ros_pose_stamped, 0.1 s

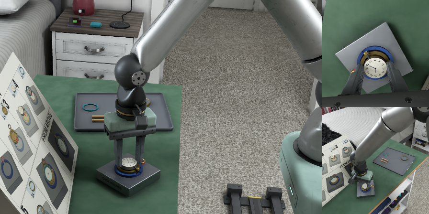R 523 77 56, 0 0 -100, 90 43 0, 39. Base. Camera 441 1099 708, 1 -90 -45, -100 -5 6
pose: {position: {x: 0.5229, y: 0.0768, z: 0.0561}, orientation: {x: 0.534, y: 0.845, z: -0.001, w: 0.000}}
gripper: {position: 0.0386}
base: {forward: 0.0000, left: 0.0000, turn_left: 0.000}

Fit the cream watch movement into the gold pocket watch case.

pose: {position: {x: 0.5229, y: 0.0767, z: 0.0506}, orientation: {x: 0.535, y: 0.845, z: -0.001, w: 0.000}}
gripper: {position: 0.0328}
